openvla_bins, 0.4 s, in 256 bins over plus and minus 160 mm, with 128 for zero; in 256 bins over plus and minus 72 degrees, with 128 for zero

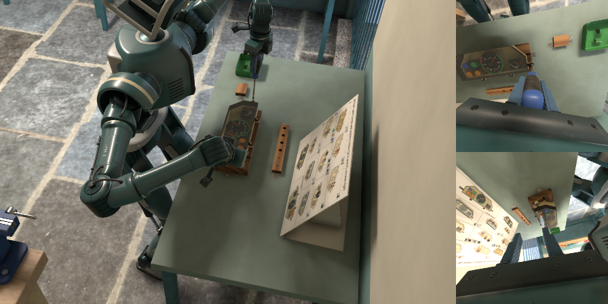R 14 8 1356, 22 4 97, -93 -29 22, 42. L 97 -296 1665, -5 67 74, 56 -60 58, 29. Base. Camera 1256, 3 -68 -74

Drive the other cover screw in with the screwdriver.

128 128 128 128 128 128 98 128 128 128 130 70 64 0 128 128 128
